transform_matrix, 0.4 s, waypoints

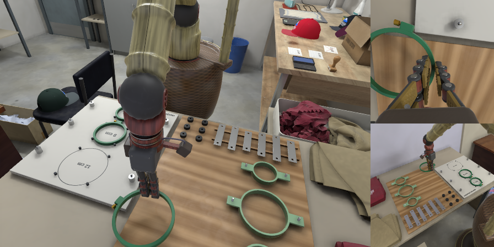R 622 369 74, 1 0 -100, -86 -50 -1, 9. Base. Camera 832 615 559, -62 -45 -64, -61 79 4
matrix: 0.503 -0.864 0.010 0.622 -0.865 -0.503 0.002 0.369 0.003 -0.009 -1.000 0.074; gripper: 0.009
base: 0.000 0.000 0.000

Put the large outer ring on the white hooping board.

matrix: 0.000 -1.000 0.008 0.624 -1.000 0.000 0.001 0.293 -0.001 -0.008 -1.000 0.088; gripper: 0.000
base: 0.001 0.001 0.000
